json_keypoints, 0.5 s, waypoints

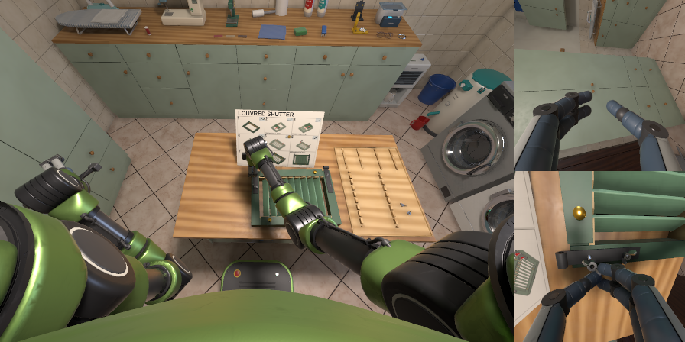R 567 36 85, -23 5 -97, -97 -13 23, 0, tips 0 -5 144, 12 6 146, -12 3 145. L 391 591 422, 64 72 -26, -20 -17 -96, 20, tips 0 19 146, 12 -18 147, -12 -18 147. Base. Camera 100 3 931, 49 1 -87, 2 -100 0
{"right": {"points": [594.9, 30.0, 201.7, 576.5, 37.0, 82.9, 557.2, 34.5, 87.5], "thumb": [0.0, -5.5, 144.0], "index": [11.5, 6.0, 145.6], "middle": [-11.5, 3.0, 144.9]}, "left": {"points": [314.1, 504.2, 453.0, 387.1, 587.3, 402.3, 395.3, 594.0, 441.0], "thumb": [0.0, 18.9, 145.7], "index": [11.5, -18.3, 147.1], "middle": [-11.5, -18.3, 147.1]}, "base": [0.0, 0.0, 0.000]}

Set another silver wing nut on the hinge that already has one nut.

{"right": {"points": [594.6, 28.4, 201.7, 576.8, 34.8, 82.7, 557.1, 32.3, 87.3], "thumb": [0.0, -0.5, 141.4], "index": [11.5, 0.8, 143.9], "middle": [-11.5, -0.3, 143.4]}, "left": {"points": [314.1, 504.0, 453.0, 387.1, 587.2, 402.5, 395.2, 593.8, 441.1], "thumb": [0.0, 18.8, 145.7], "index": [11.5, -18.2, 147.1], "middle": [-11.5, -18.2, 147.1]}}
